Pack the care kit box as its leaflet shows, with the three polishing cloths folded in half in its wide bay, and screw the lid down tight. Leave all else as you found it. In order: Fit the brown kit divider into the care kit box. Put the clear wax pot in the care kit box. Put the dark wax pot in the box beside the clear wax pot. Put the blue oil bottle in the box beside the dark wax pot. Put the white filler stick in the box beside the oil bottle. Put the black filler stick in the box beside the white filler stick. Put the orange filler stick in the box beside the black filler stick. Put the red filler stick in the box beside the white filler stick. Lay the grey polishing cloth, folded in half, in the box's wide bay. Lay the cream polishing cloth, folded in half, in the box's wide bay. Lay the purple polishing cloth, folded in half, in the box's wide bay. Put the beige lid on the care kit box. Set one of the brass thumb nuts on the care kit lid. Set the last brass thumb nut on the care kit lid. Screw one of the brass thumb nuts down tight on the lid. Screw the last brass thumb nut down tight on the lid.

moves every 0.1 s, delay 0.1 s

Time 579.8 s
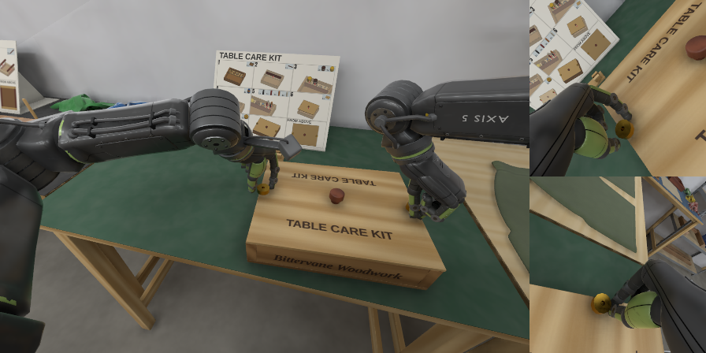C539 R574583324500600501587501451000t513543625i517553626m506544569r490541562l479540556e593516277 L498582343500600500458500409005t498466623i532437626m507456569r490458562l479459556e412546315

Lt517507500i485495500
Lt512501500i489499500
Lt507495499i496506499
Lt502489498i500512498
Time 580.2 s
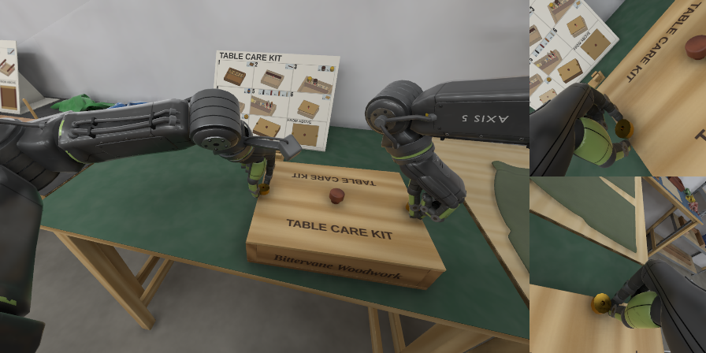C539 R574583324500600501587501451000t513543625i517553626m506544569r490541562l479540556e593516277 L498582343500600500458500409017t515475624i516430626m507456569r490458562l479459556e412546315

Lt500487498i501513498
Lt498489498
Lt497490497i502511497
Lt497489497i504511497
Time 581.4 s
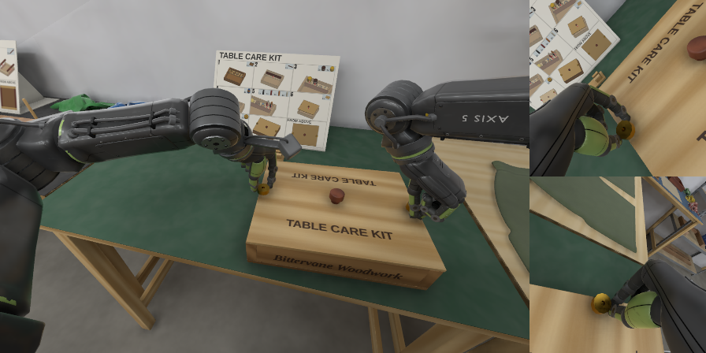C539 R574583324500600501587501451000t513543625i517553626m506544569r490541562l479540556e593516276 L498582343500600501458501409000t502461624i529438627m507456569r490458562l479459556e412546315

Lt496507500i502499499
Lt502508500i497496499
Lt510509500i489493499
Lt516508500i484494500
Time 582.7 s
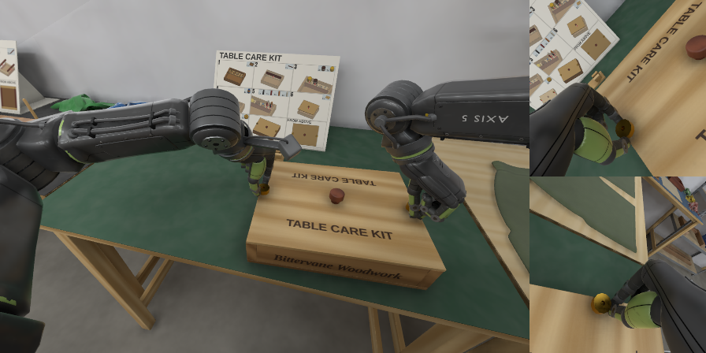C539 R574583324500600501587501451000t513543625i517553626m506544569r490541562l479540556e593516277 L497582343500600500458500409010t513470624i516435626m507456569r490458562l479459556e412546315

Lt497488498i506512497
Lt498488498i505513497
Lt499488499i503514497
Li500514497
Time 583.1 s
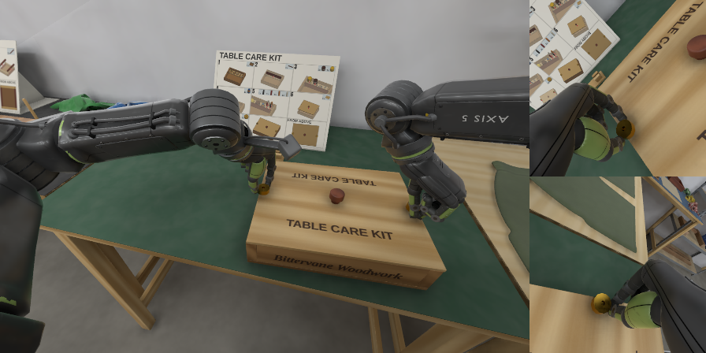C539 R574583324500600501587501451000t513543625i517553626m506544569r490541562l479540556e593516277 L497582343500600501458501409004t506465623i524436626m507456569r490458562l479459556e412546315

Lt496501500i502504499
Lt495505500i504501499
Lt495506500i504500499
Lt500507500i500498499
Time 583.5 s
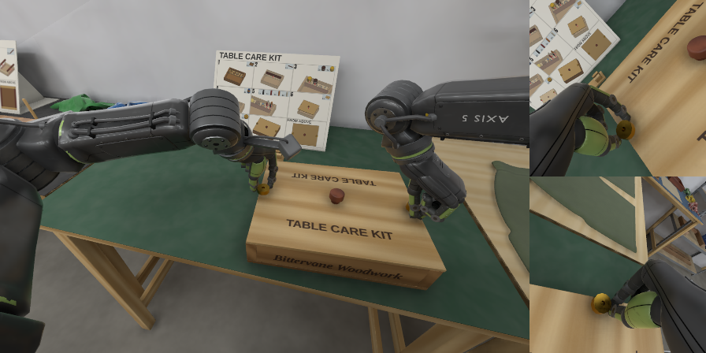C539 R574583324500600501587501451000t513543625i517553626m506544569r490541562l479540556e593516276 L498582343500600501458501409001t501463624i530438626m507456569r490458562l479459556e412546315

Lt507509501i492494500
Lt514509500i485493500
Lt516506500i485495500
Lt511500499i490501499
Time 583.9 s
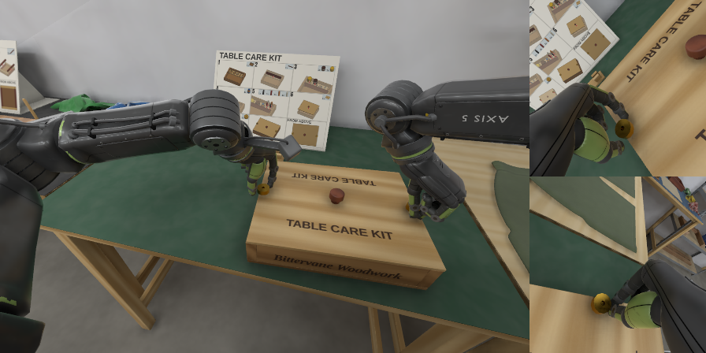C539 R574583324500600501587501451000t513543625i517553626m506544569r490541562l479540556e593516277 L498583343500600500458500409013t505472624i524432626m507456569r490458562l479459556e412546315

Lt506493499i497507499
Lt502488498i501512498
Lt498488498i502512498
hold
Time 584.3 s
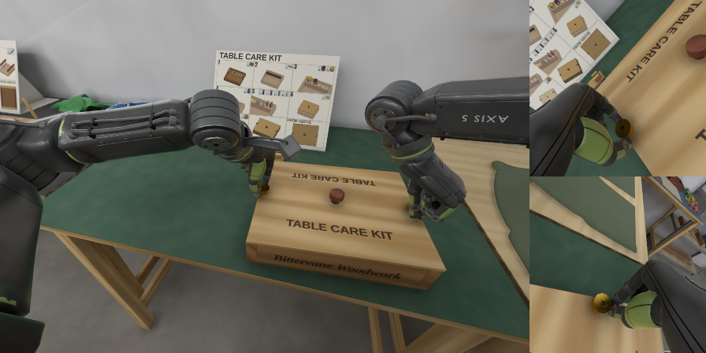C539 R574583324500600501587501451000t513543625i517553626m506544569r490541562l479540556e593516277 L497583343500600500458500409011t516471624i515434625m507456569r490458562l479459556e412546315

Lt497490498i502511498
Lt497490497i503511497
Lt497489498i505512497
Lt497488498i506512497
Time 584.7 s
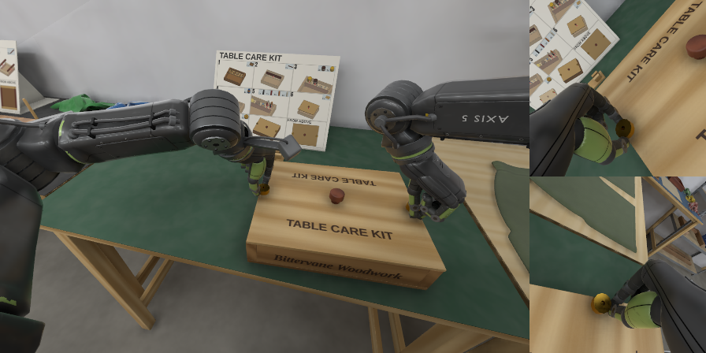C539 R574583324500600501587501451000t513543625i517553626m506544569r490541562l479540556e593516277 L497582343500600500458501409009t512469624i516435626m507456569r490458562l479459556e412546315

Lt497488498i505513497
Lt498488499i503514497
Lt500489499i501514497
Lt496500500i503505499
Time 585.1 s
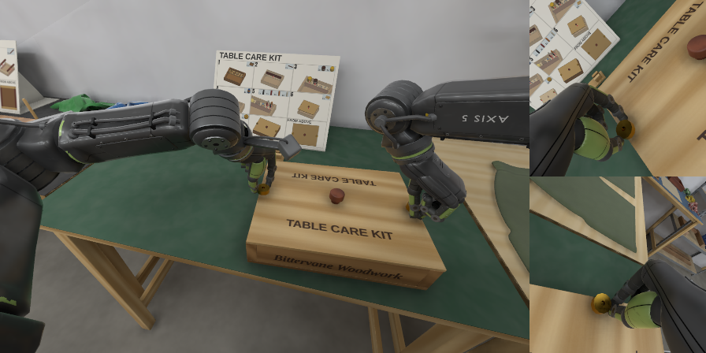C539 R574583324500600501587501451000t513543625i517553626m506544569r490541562l479540556e593516276 L497582343500600501458501409003t505464623i525436626m507456569r490458562l479459556e412546315

Lt496503500i504502499
Lt495505500i504500499
Lt497506500i501499499
Lt504508501i495495500
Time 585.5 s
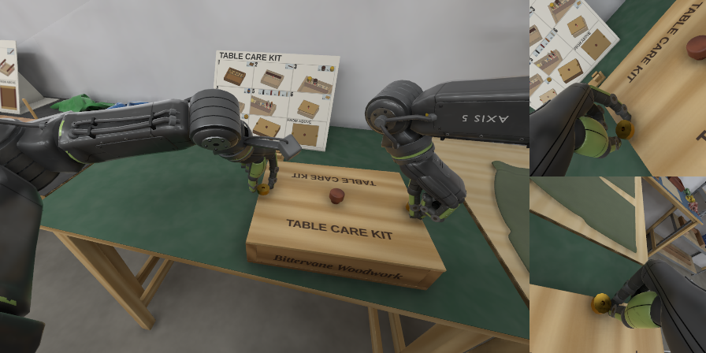C539 R574583324500600501587501451000t513543625i517553626m506544569r490541562l479540556e593516276 L498582343500600501458501409003t500464624i531437626m507456569r490458562l479459556e412546315

Lt512509500i488493500
Lt516507500i484494500
Lt513503500i488499500
Lt507496499i494505499
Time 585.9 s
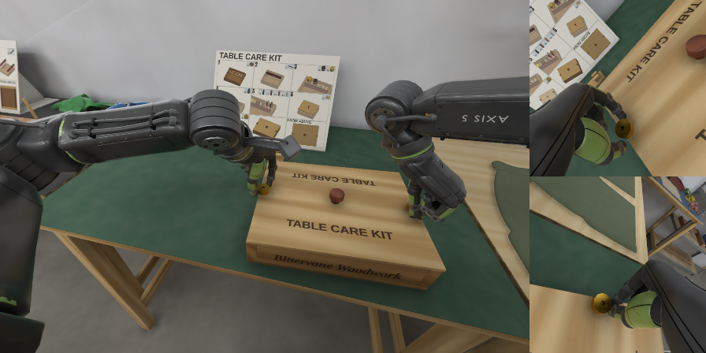C539 R574583324500600501587501451000t513543625i517553626m506544569r490541562l479540556e593516277 L498583343500600500458500409015t509473624i521431626m507456569r490458562l479459556e412546315

Lt503490498i500511498
Lt501487498i501513498
Lt499489498i502511498
Lt498490498
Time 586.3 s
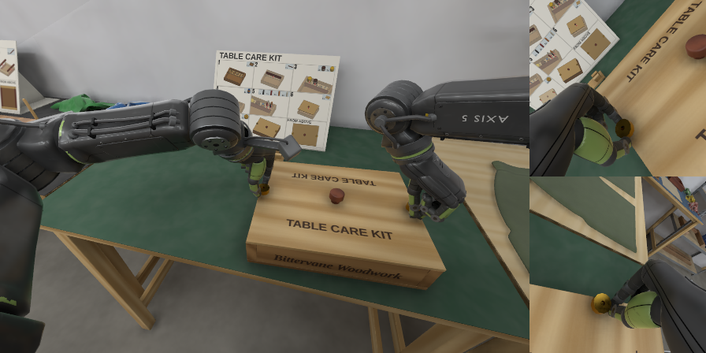C539 R574583324500600501587501451000t513543625i517553626m506544569r490541562l479540556e593516277 L497583343500600500458500409011t516471624i515434625m507456569r490458562l479459556e412546315

Lt497490497i504511497
Lt496489498i504511497
Lt496489498i505512497
Lt497488498i505513497
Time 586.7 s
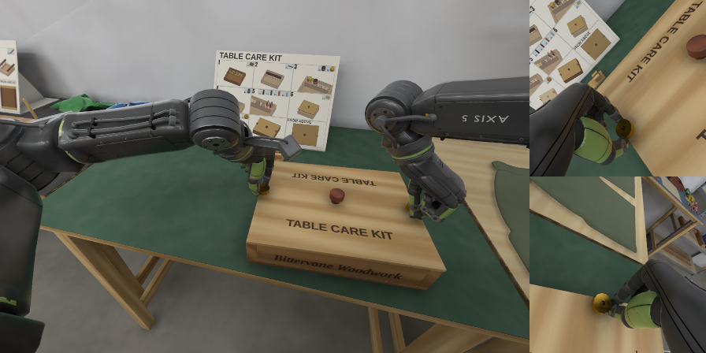C539 R574583324500600501587501451000t513543625i517553626m506544569r490541562l479540556e593516277 L497582343500600501458501409009t511469624i518435626m507456569r490458562l479459556e412546315

Lt498488498i505513497
Lt499488499i503514497
Li500514497
Lt496501500i503504499
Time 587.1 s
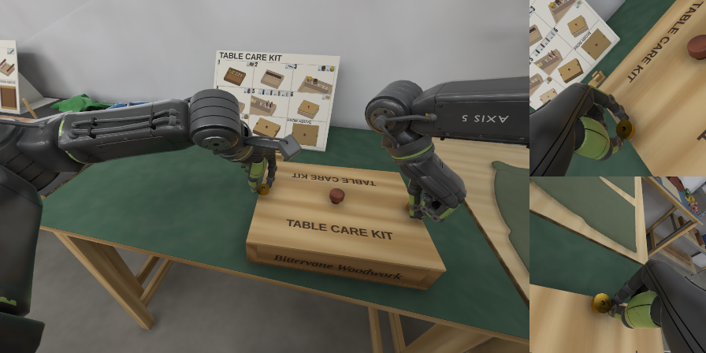C539 R574583324500600501587501451000t513543625i517553626m506544569r490541562l479540556e593516276 L497582343500600501458501409002t504463623i527437626m507456569r490458562l479459556e412546315

Lt495505500i504501499
Lt495506500i503500499
Lt501508500i498496499
Lt508509501i490493500
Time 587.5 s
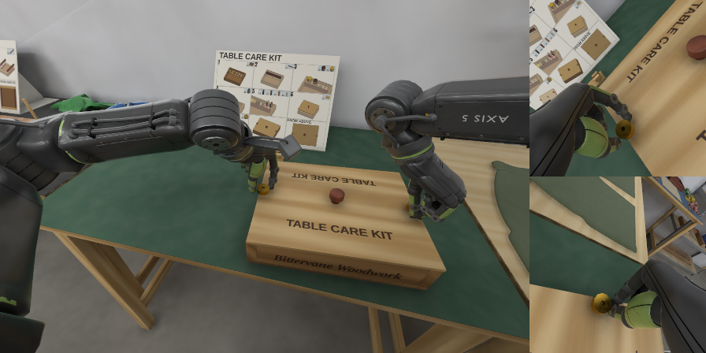C539 R574583324500600501587501451000t513543625i517553626m506544569r490541562l479540556e593516276 L498582343500600500458501409003t499465624i532438626m507456569r490458562l479459556e412546315

Lt515509500i484493500
Lt515506500i486496500
Lt510499499i492502499
Lt505492499i498509499
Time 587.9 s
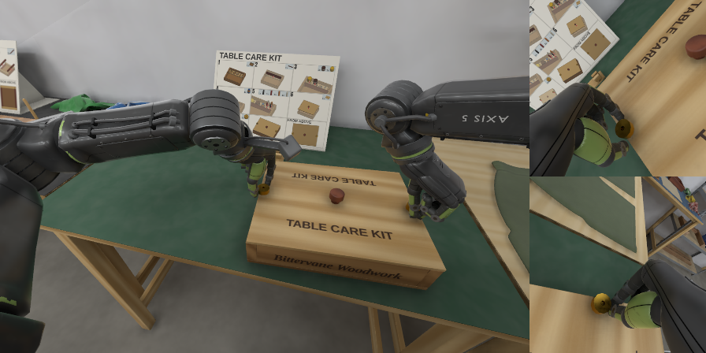C539 R574583324500600501587501451000t513543625i517553626m506544569r490541562l479540556e593516277 L498583343500600500458500409017t512475624i518430626m507456569r490458562l479459556e412546315

Lt502487498i501513498
Lt498489498i501512498
Lt498489498i502511498
Lt497489498
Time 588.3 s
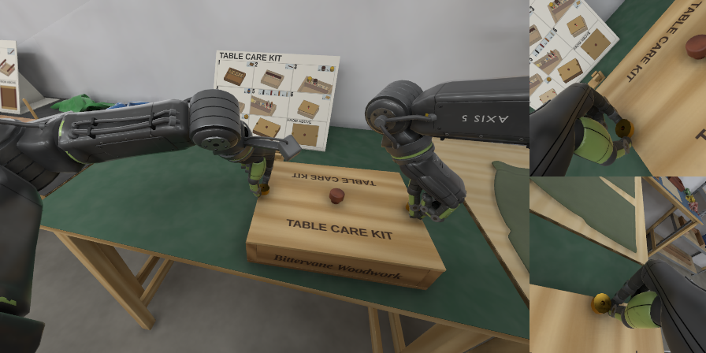C539 R574583324500600501587501451000t513543625i517553626m506544569r490541562l479540556e593516277 L497582343500600500458500409011t516471624i515435626m507456569r490458562l479459556e412546315

Lt497489498i504511497
Lt497489498i505512497
Lt497488498i506512497
Lt497488498i505513497
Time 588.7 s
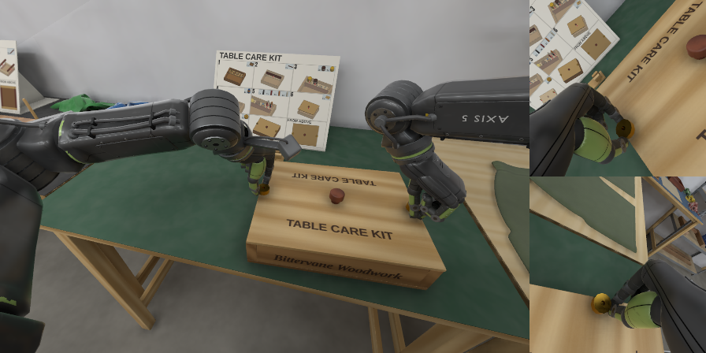C539 R574583324500600501587501451000t513543625i517553626m506544569r490541562l479540556e593516277 L497582343500600501458501409008t510468624i518435626m507456569r490458562l479459556e412546315

Lt498488498i503514496
Lt500489499i501514497
Lt496501500i503505499
Lt495504500i504502499
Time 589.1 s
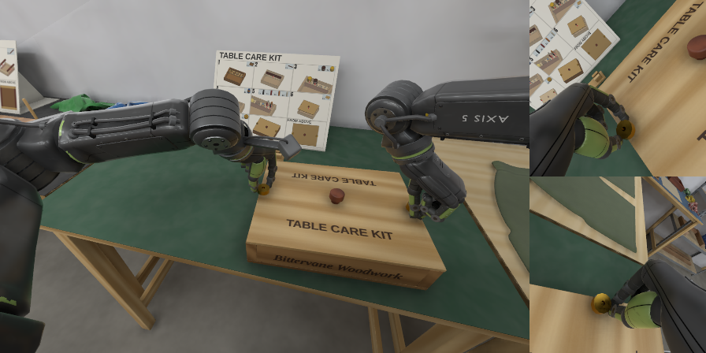C539 R574583324500600501587501451000t513543625i517553626m506544569r490541562l479540556e593516276 L497582343500600501458501409000t503462623i527437626m507456569r490458562l479459556e412546315

Lt495505500i504500499
Lt498506500i500498499
Lt506508501i494495500
Lt513509500i486493500
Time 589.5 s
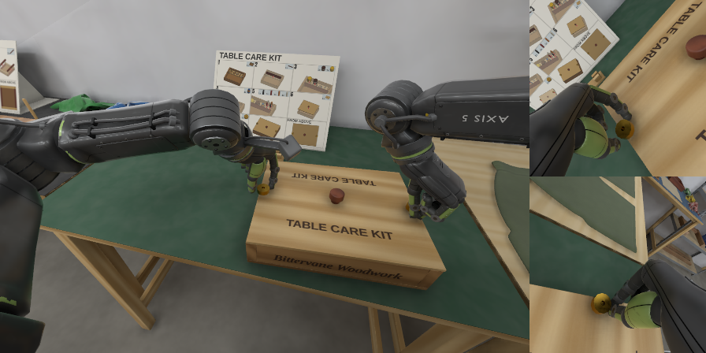C539 R574583324500600501587501451000t513543625i517553626m506544569r490541562l479540556e593516277 L497582343500600500458500409005t498466624i532437626m507456569r490458562l479459556e412546315

Lt516507500i484495500
Lt512502500i489499500
Lt506495499i496506499
Lt503489498i501512498
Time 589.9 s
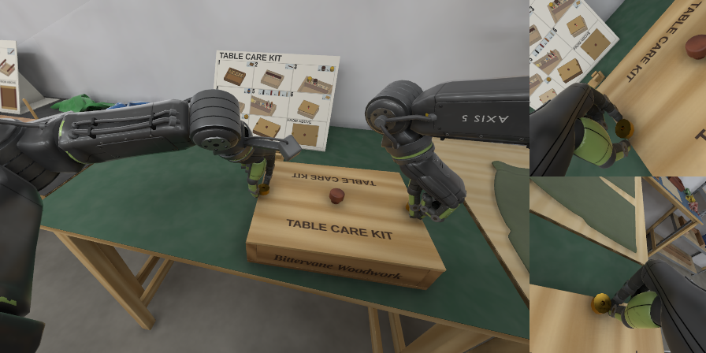C539 R574583324500600501587501451000t513543625i517553626m506544569r490541562l479540556e593516277 L498583343500600500458500409016t514474624i515430626m507456569r490458562l479459556e412546315

Lt501487498i502513498
Lt498489498
Lt497490498i502511498
Lt496489497i503511497
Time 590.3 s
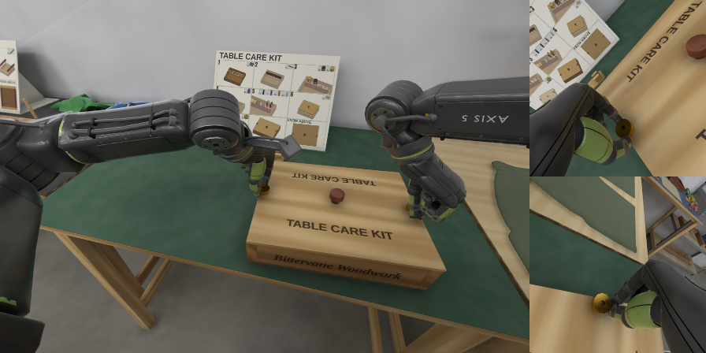C539 R574583324500600501587501451000t513543625i517553626m506544569r490541562l479540556e593516277 L497582343500600500458500409010t515470624i515435626m507456569r490458562l479459556e412546315

Lt497489498i505511497
Lt497489498i506512497
Lt497488498i505513497
Lt498488498i503514496
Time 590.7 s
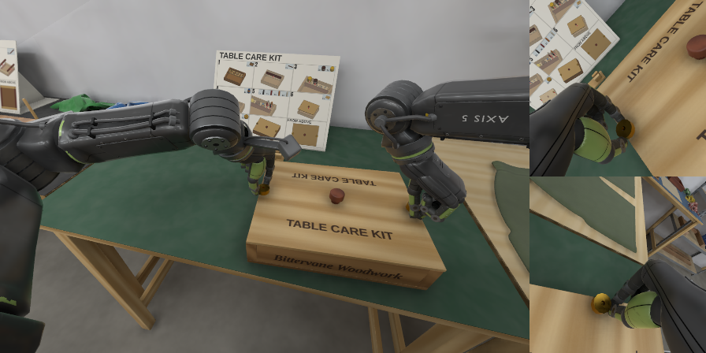C539 R574583324500600501587501451000t513543625i517553626m506544569r490541562l479540556e593516277 L497582343500600501458501409007t509468624i520435626m507456569r490458562l479459556e412546315

Lt499488499i501514497
Li500514497
Lt496502500i504503499
Lt494505500i504501499
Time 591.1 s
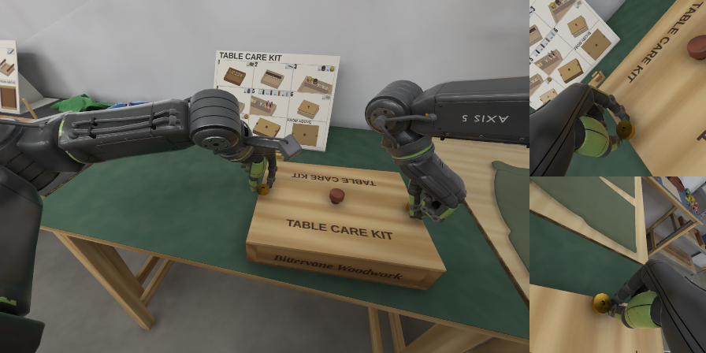C539 R574583324500600501587501451000t513543625i517553626m506544569r490541562l479540556e593516276 L498582343500600501458501409000t503461624i528438627m507456569r490458562l479459556e412546315

Lt496507500i502499499
Lt502509501i496496500
Lt511509501i490493500
Lt516508500i484494500
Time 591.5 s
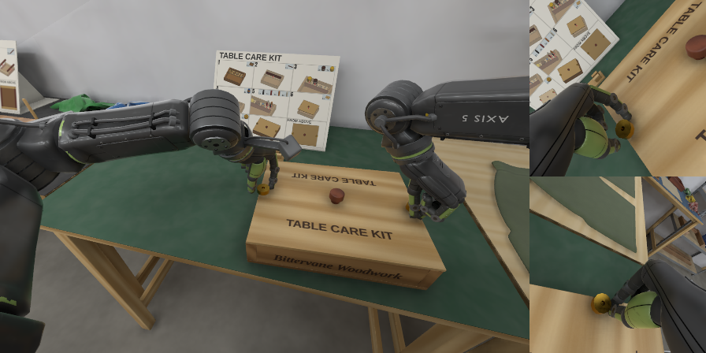C539 R574583324500600501587501451000t513543625i517553626m506544569r490541562l479540556e593516277 L498582343500600500458500409006t499467624i531436626m507456569r490458562l479459556e412546315

Lt514504499i487497499
Lt509498499i493503499
Lt504491499i499510499
Lt501487498i501513498
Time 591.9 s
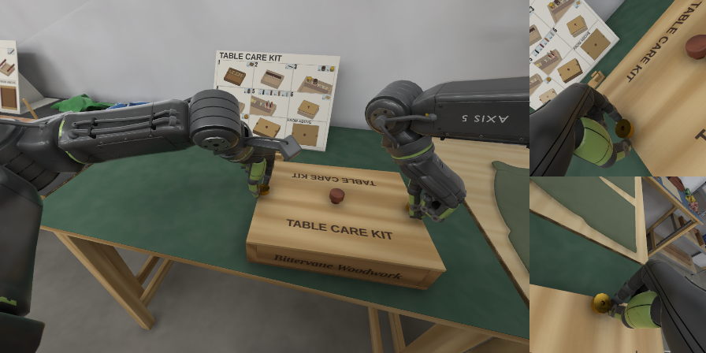C539 R574583324500600501587501451000t513543625i517553626m506544569r490541562l479540556e593516277 L498583343500600500458500409015t515474624i515431625m507456569r490458562l479459556e412546315

Lt498489498i502512498
hold
Lt497489497i503511497
Lt497489498i504511497
